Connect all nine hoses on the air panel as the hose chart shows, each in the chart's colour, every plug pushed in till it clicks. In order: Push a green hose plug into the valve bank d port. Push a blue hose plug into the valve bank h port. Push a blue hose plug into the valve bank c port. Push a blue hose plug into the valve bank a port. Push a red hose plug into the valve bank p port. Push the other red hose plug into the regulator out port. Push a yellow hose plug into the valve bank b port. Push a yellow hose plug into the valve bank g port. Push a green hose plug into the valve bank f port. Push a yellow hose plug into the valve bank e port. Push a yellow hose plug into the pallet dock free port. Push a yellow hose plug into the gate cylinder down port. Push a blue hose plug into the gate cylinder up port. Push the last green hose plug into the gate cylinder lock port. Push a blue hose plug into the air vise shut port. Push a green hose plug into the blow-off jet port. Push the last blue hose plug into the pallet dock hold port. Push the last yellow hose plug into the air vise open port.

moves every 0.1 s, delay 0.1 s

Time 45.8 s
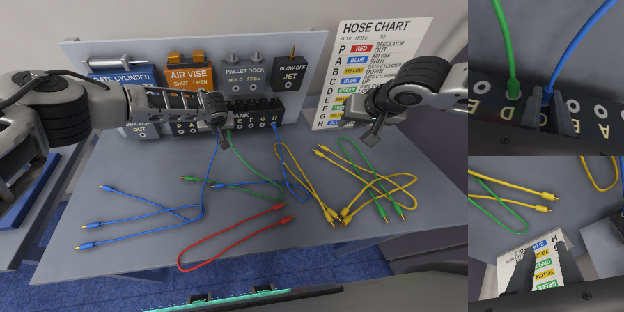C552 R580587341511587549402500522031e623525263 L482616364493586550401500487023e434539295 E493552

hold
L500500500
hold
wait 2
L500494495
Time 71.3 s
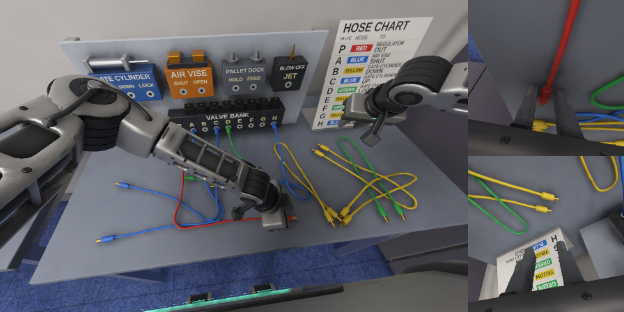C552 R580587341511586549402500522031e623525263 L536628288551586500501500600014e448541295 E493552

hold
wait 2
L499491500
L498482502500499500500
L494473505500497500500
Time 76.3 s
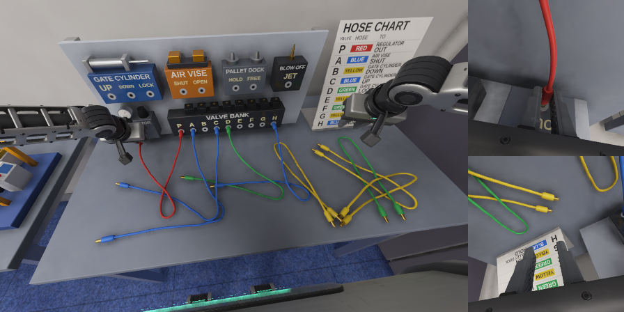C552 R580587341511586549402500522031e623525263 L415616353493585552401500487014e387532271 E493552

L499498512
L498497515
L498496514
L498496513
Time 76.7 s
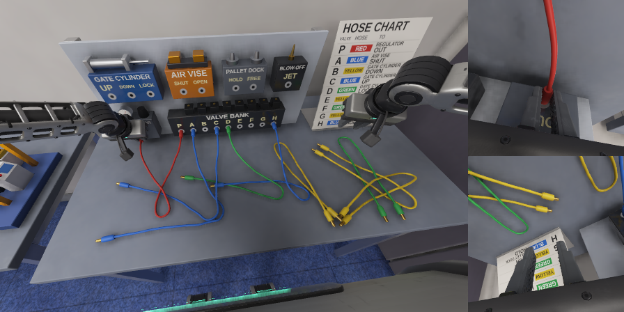C552 R580587342511586549402500522031e623525264 L415616356494586550401500487014e389532274 E493552

hold
L499496509
hold
L499497508
L500498504
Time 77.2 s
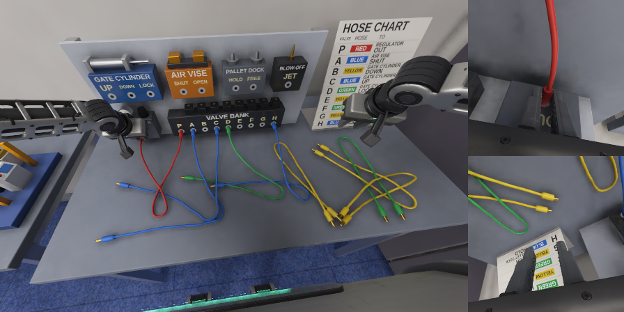C552 R580587342511586549402500522031e623525264 L415616356493586551401500487014e389532274 E493552

L500499500e498497498
L501499499
L501499499501500500517
hold
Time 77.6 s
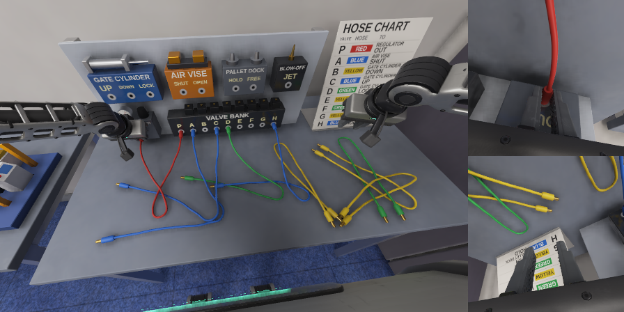C552 R580587341511587549402500522031e623525263 L415616356493585552401500487030e389532273 E493552

hold
hold
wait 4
L499501499
hold
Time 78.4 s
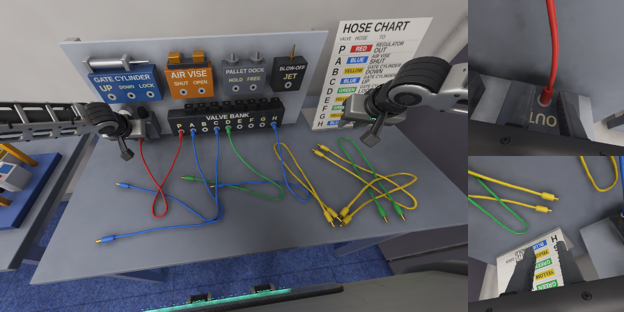C552 R580587341511586549402500522031e623525263 L415616355493585553401500487031e389532273 E493552

hold
hold
R498502500500493500500 L501495495
R496504500500484500500 L501488489
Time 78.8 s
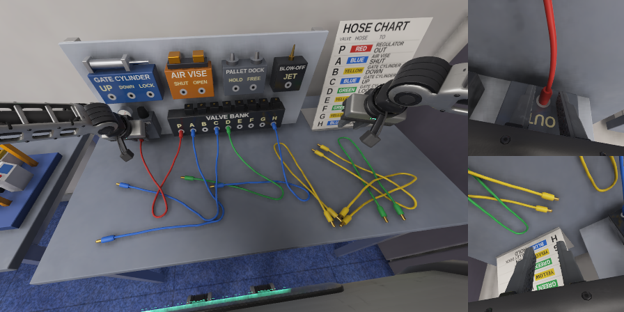C552 R579588341508587550401500514031e623526263 L415615354493585552401500487031e388531272 E493552

R495506498500476500500 L500482481
R494507498500471500500 L498479474500498500500
R492508498500466501500 L491477469499495500500
R491508497500463501500 L484476466499493500500
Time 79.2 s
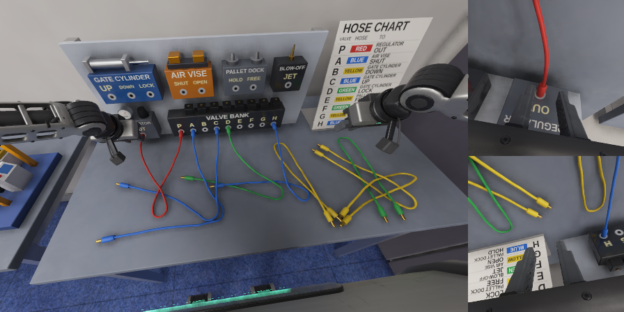C552 R576591341485587547405499470031e625528257 L413606342491585552402500483031e381527263 E493552

R491508495500463500500 L477476465499491500500
R491509494501463499500 L471475466499489500500e482490462
R492510493500462500500 L468475467498487500500
R492509492500462500500 L468476467498487499500
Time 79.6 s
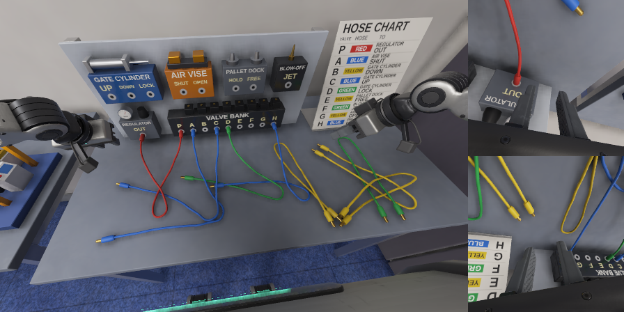C552 R573595338465587535429500429031e625529257 L402596329484586549405500469031e373524247 E493552

R492509491500462500500 L471479470498489499500
R492509489501462500500 L475482475499490500500
R493509488501462500500 L482488483499493500500
R494509486500462500500 L489492489499496500500
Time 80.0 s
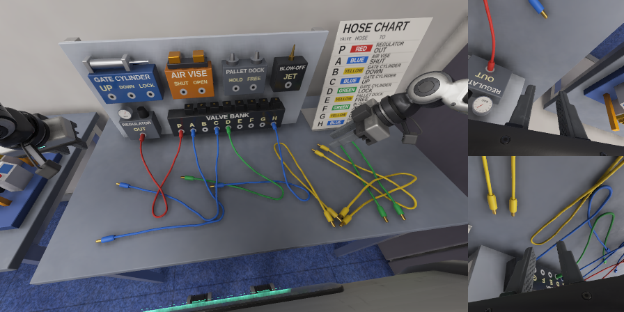C552 R570599333451587508485500401031e622529264 L392588318478587545410500455031e369525232 E493552

R494509485500462500500e489495524 L495496495499498500500e499501493
R494509483500462500500e488494523 Le500500500
R495508482500463500500e489498521
R495510479500463500500e489502519
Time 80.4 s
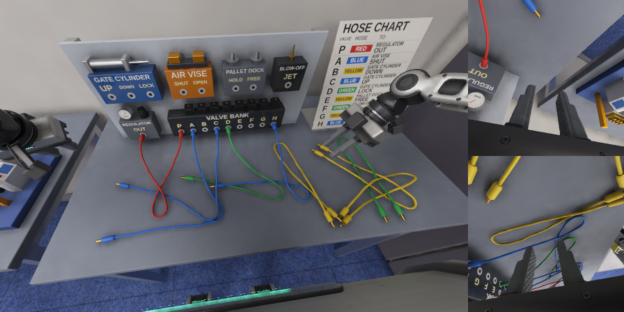C552 R568602327453586483533500406031e618528273 L391587317477587544411500454031e369525231 E493552

R495510478501463500500e489501518
R496510477500462500500
R497509476500462500500
R497509475500463500500
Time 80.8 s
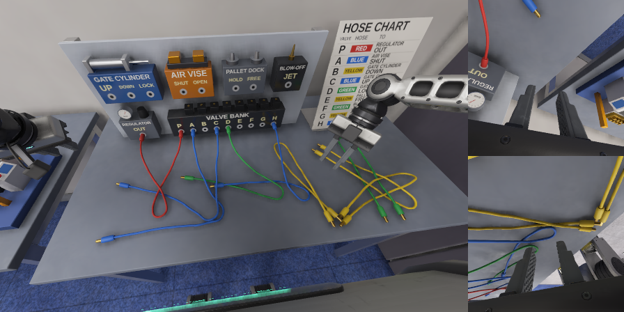C552 R566607315471586459582500443031e613528280 L391587317477587544411500454031e369525231 E493552

R497509474500463500500
R497509474500463500500e490499511
R497508473500463500500e491498511
R498508473500464500500e492498509
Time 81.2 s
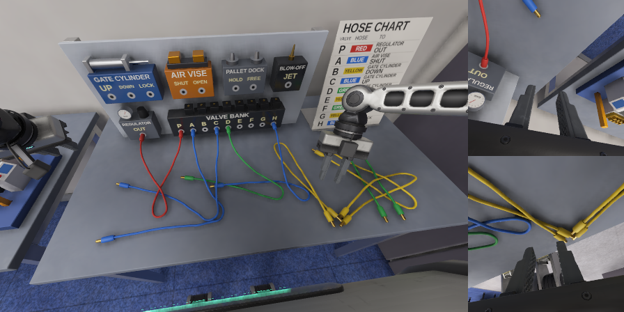C552 R565610305494586450599500488031e610528285 L391587317477587544411500454031e369525231 E493552

R498508476500468500500e495503507
R498507480500474500500e496506504
R499505486500482500500e498506501
R500503491500488500500
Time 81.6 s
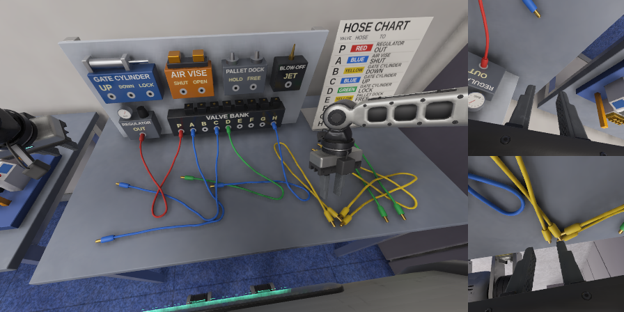C552 R564612297514587452596500528031e608530287 L391587317477587544411500454031e369525231 E493552

R499501496
hold
R500500500500500500500
hold
R501501498500500500497
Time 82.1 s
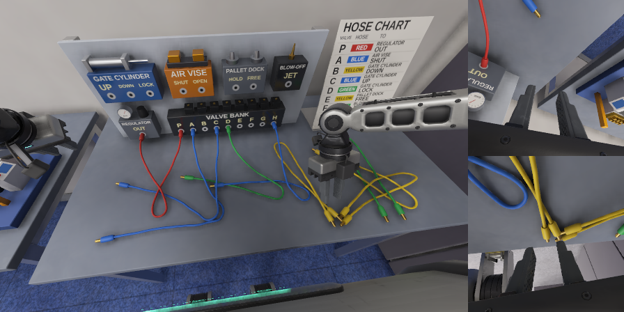C552 R564613296516587453594500533031e608530287 L391587317477587544411500454031e369525231 E493552

R503506488500502500500
R506513476500504500496
R509517469500505500500
R508519469500504500500
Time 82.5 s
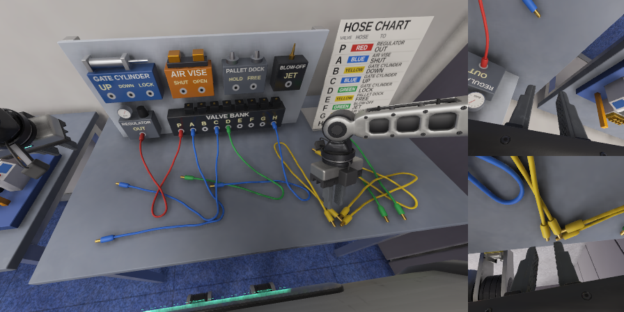C552 R566616289515587452596500529024e612532282 L391587317477587544411500454031e369525231 E493552

R505520479500503500500e507512489
R503519491500501500515e502511496
R505514499
R507508502500500500505
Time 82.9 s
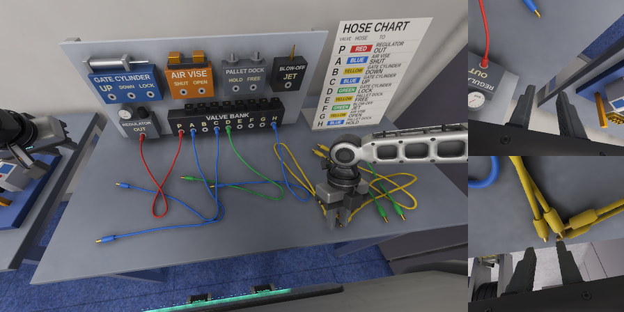C552 R569626282513587452596500526039e613537280 L391587317477587544411500454031e369525231 E493552

hold
R501502500500500500492
R491502497
R482501495500500500495
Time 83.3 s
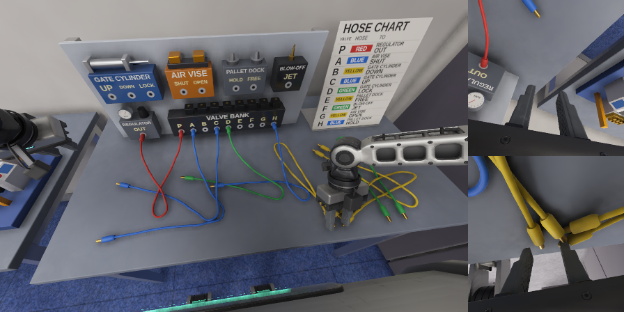C552 R568626282513586452597500526035e613537280 L391587317477587544411500454031e369525231 E493552

R481501495
R485498497
R493492500
R501486506
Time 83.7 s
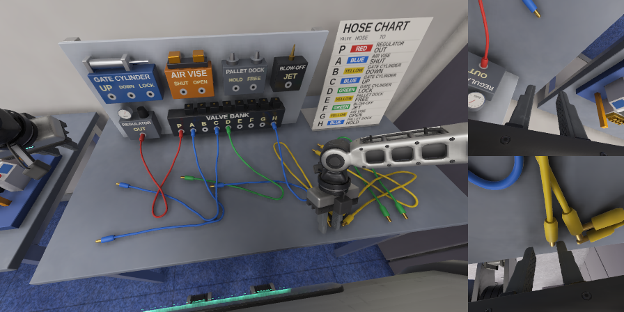C552 R562625280513587452597500526030e610538283 L391587317477587544411500454031e369525231 E493552

R503484519
R502485530
R501488533
R501491528
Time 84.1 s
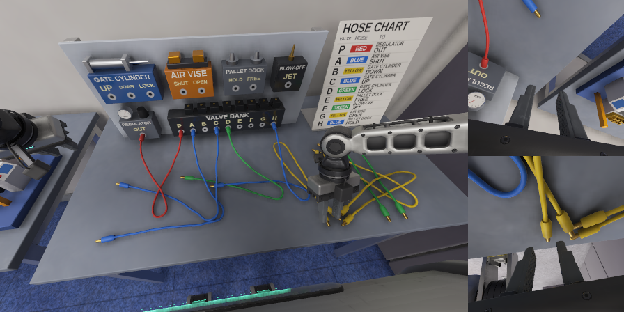C552 R563619289513587452597500526030e609535285 L391587317477587544411500454031e369525231 E493552

R500495516
R500498505
hold
hold
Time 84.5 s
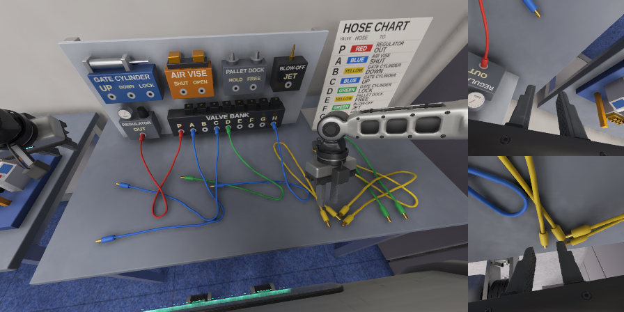C552 R563617295513586452597500526030e608535286 L391587317477587544411500454031e369525231 E493552

R500504493500504500493
R501508487500508500488
R502512486499508500500e505502494
R501514489499507500500
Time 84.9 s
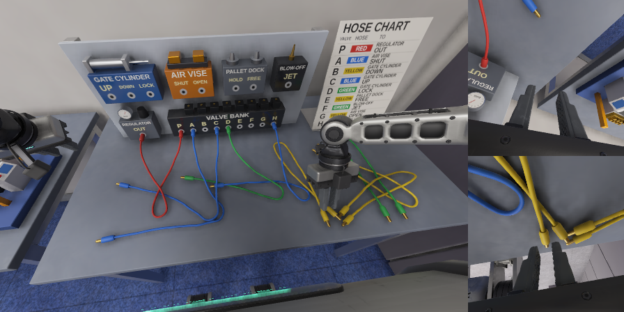C552 R563621291509586450598500518018e610536284 L391587317477587544411500454031e369525231 E493552

R500515494500504500500
R500516497
R500513499
R500508500
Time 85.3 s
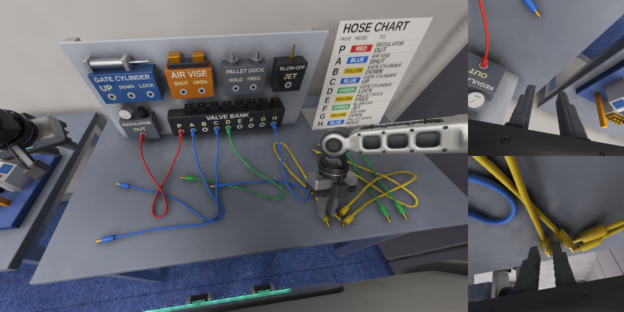C552 R564627289507586450599500514018e609538284 L391587317477587544411500454031e369525231 E493552

R500504500
hold
hold
R500500500500500500482
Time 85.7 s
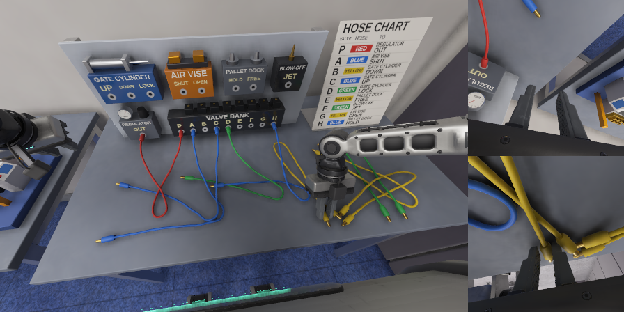C552 R564628289507586450599500514018e609539285 L391587317477587544411500454031e369525231 E493552

hold
hold
hold
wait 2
R499492500
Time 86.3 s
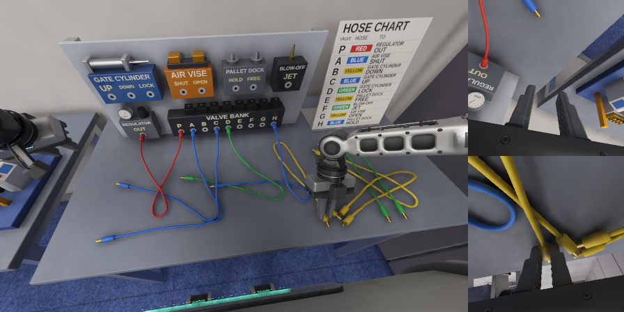C552 R563628289507586450599500514013e609539285 L391587317477587544411500454031e369525231 E493552

R498482500500501500500
R493473499500503500500
R487468497500505500500
R479464496500506500500e501487500
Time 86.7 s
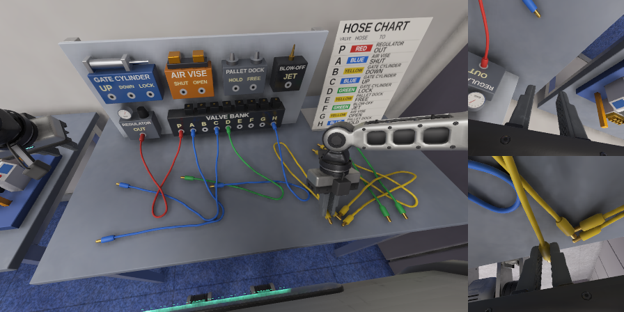C552 R559615288505586450600500509013e611535283 L391587317477587544411500454031e369525231 E493552

R472461495499508500500e498486504
R468460494499510500500e496487506
R467461493499511500500e496489506
R465462493500512500500e492488508
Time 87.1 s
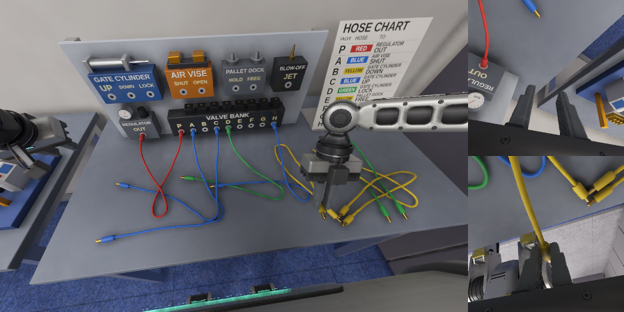C552 R548600286498586450600500496013e610529284 L391587317477587544411500454031e369525231 E493552

R464463493500512500500e491487510
R463464494499512501500e489487511
R462465494499513501500
R462466493500513500500
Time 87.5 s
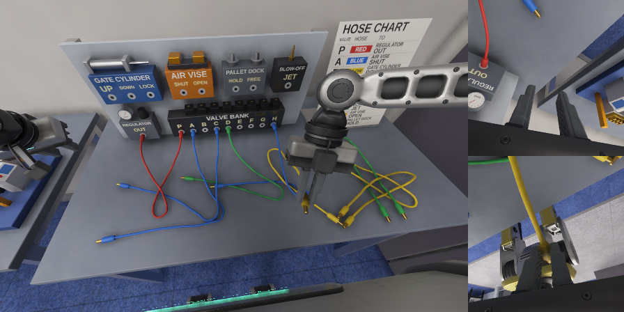C552 R530583283488586451597500476014e605524289 L391587317477587544411500454031e369525231 E493552

R461466493500513500500
R460467493499514501500e481482513
R459467494499515501500e480479512
R459468494500515500500
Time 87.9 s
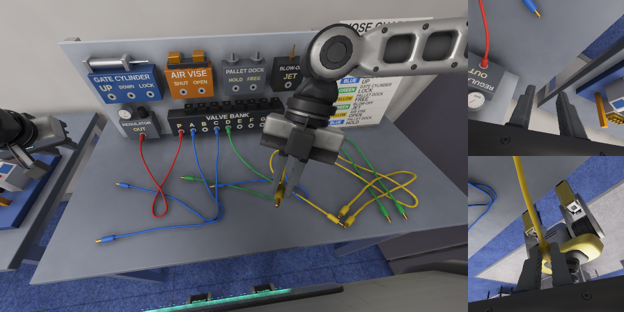C552 R512569280478586454590500456014e597516295 L391587317477587544411500454031e369525231 E493552

R459468494500515500500
R458469495500516501500
R457469497500517501500e473475507
R457470497500518500500e472471504
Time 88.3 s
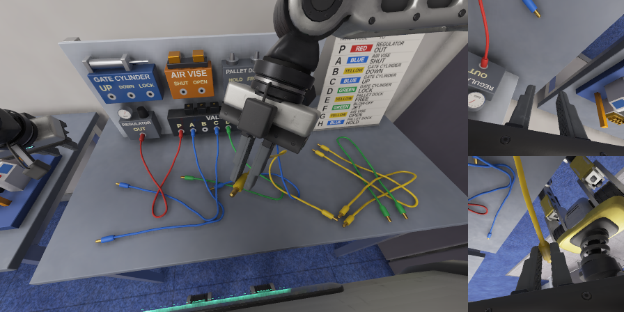C552 R494555278468586461577500436014e586506299 L391587317477587544411500454031e369525231 E493552

R457470498500519500500e471471501
R456472499500521501500e471471498
R456473501500522501500e470469495
R456475503500524501500e469468491
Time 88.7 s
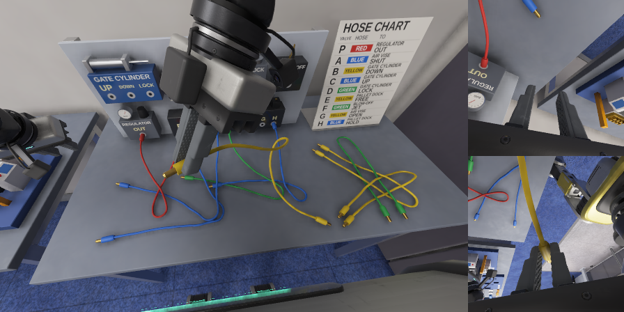C552 R475543278457586473553500415014e572493298 L391587317477587544411500454031e369525231 E493552

R457477506500526501500e469467486
R459481510500528501500e469467481
R463485514500530500500e469468478
R469492519500531500500e471470476
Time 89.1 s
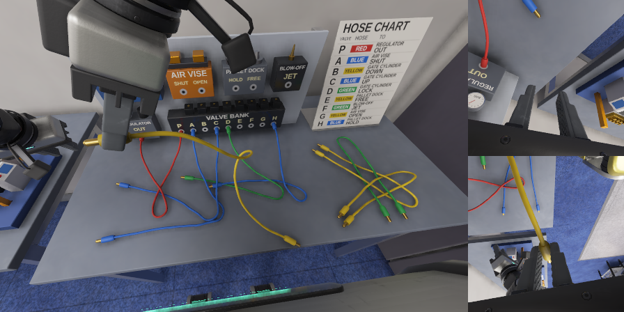C552 R458536282450586493514500401014e559479291 L391587317477587544411500454031e369525231 E493552

R474499523500531501500e472473474
R482507528500532501500e475481478
R490513532500532500500e478492488
R497520535500531500500e480496493
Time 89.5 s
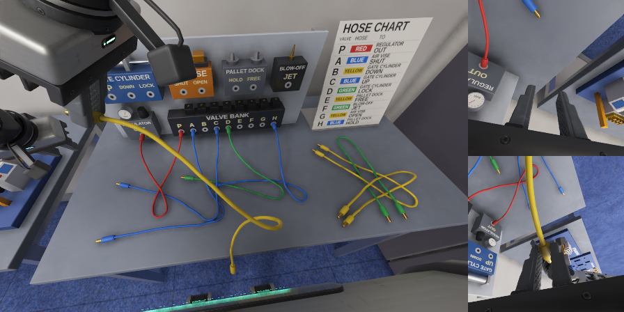C552 R452539293451586513473500404014e548471283 L391587317477587544411500454031e369525231 E493552

R502526537501530500500e478494489
R507531537501528500500e475494486
R511533537500527500500e476499492
R514535536500525500500e478505499
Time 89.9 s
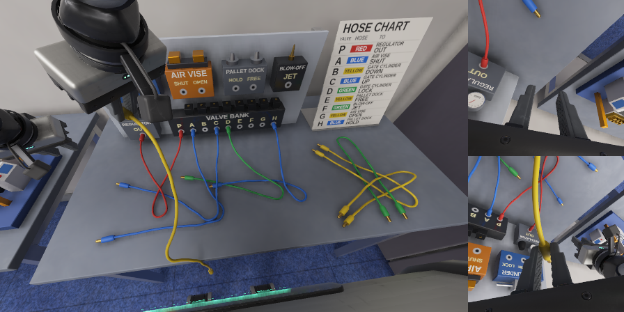C552 R454553310462586535432500426014e538470279 L391587317477587544411500454031e369525231 E493552

R516536535500523500500e480510505
R517537533500521500500e485516514
R517538531500519500500e491523522
R518539530500518500500e496529528
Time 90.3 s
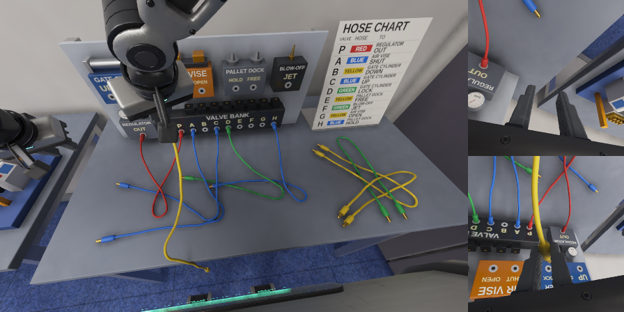C552 R461567323473586543415500447014e532477284 L391587317477587544411500454031e369525231 E493552

R517539529500518500500e500534531
R517540528501517500500e503539532
R516542526501515500500e506544531
R515542526500514500500e508548529
